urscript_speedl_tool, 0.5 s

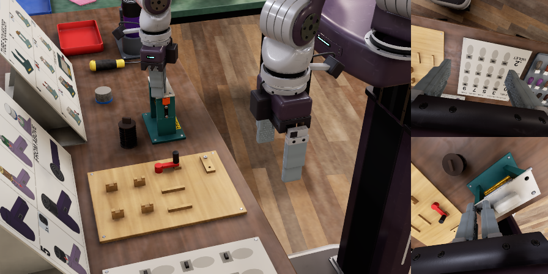R -110 641 1110, 0 100 0, 17 0 99, 13. L 112 517 696, 0 100 1, 29 0 -96, 94. Base. Camera 767, 0 57 82, 100 0 0

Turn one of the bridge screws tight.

speedl(in_tool([-0.001, -0.001, 0.000, 0.00, 0.01, -0.37]), a=5) # right
rq_move(255) # right
speedl(in_tool([0.000, 0.000, 0.000, 0.00, 0.00, 0.00]), a=5) # left
rq_move(0) # left
set_base([0.000, 0.000, 0.000])
